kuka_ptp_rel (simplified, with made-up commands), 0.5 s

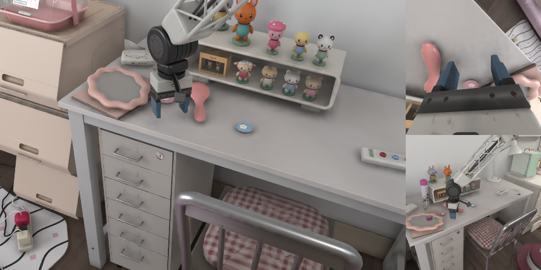R joints -15 29 23 87 0 42 15, 898 238 33, 0 0 -100, 0 100 0, 66. Camera 74 593 618, 70 -39 -60, -43 -90 8

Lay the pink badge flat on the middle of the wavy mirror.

PTP_REL {A1 0.77, A2 1.72, A3 -0.66, A4 -2.24, A5 -0.02, A6 1.19, A7 -12.81}
